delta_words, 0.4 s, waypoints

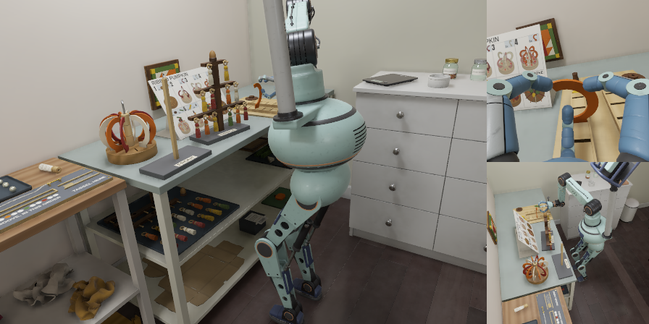R 66 369 1818, -86 1 52, 40 67 63, 46, tips 0 -31 133, 27 15 133, -27 15 132. Base. Camera 1283, -3 40 92, 100 7 0

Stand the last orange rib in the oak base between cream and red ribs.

R right 11 up 16 near 6 tipnear 2 tipright 4 close 1t500500500i500500500m500500500 B500500500
